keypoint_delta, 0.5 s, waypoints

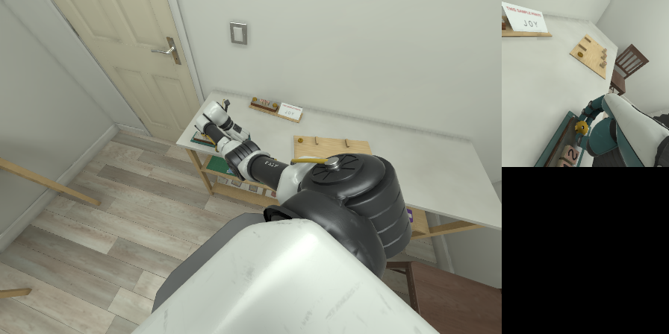R -42 666 541, 0 100 0, 97 0 -23, 20, tips 15 29 124, 24 64 125, 6 64 125, -10 43 56, -22 42 51. Base. Head -43 58. Camera 708, 0 85 52, 100 0 0

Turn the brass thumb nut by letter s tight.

R499491500503500460502500537t499497500i500504500m500504500r500500500l501499501 B500500500
